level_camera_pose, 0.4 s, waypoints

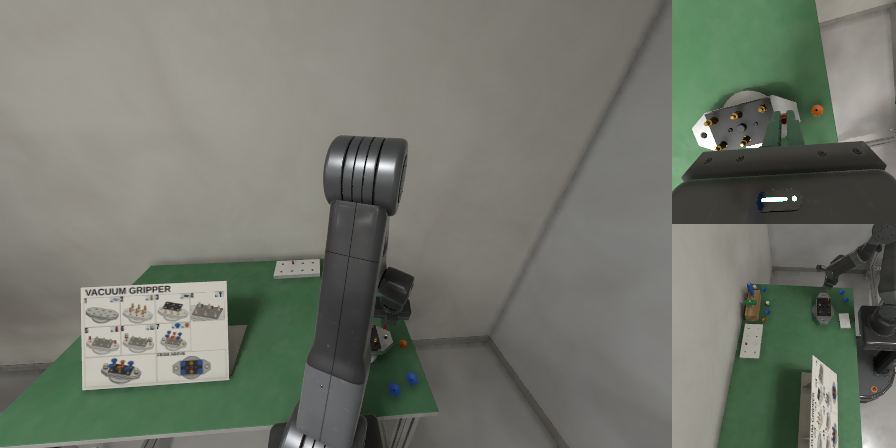R 162 637 486, 2 97 26, 100 1 -9, 8. Base. Camera 1601, 0 49 87, 100 0 0
R541659371502597526600501491008 B500500500

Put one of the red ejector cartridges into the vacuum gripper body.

R542667370502597526600500491000
